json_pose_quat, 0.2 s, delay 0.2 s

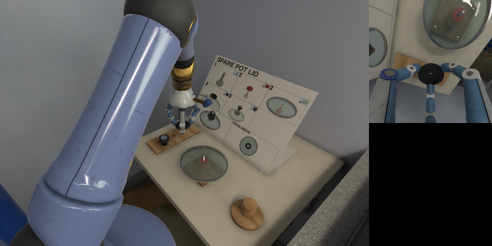R 391 392 935, 0 0 -100, -99 -13 0, 47, tips 0 -31 146, 28 17 146, -27 15 146. Base. Camera 167 -171 1398, 30 74 -60, 92 -38 0
{"arm": {"position": [0.391, 0.392, 0.935], "rotation": [0.002, 0.752, -0.659, 0.001], "gripper": 0.047, "thumb": [0.000, -0.031, 0.146], "index": [0.028, 0.017, 0.146], "middle": [-0.027, 0.015, 0.146]}, "base": [0.000, 0.000, 0.000]}

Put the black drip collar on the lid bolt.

{"arm": {"position": [0.407, 0.295, 0.933], "rotation": [0.003, 0.713, -0.701, 0.000], "gripper": 0.032, "thumb": [0.000, -0.021, 0.143], "index": [0.015, 0.008, 0.142], "middle": [-0.015, 0.009, 0.142]}}
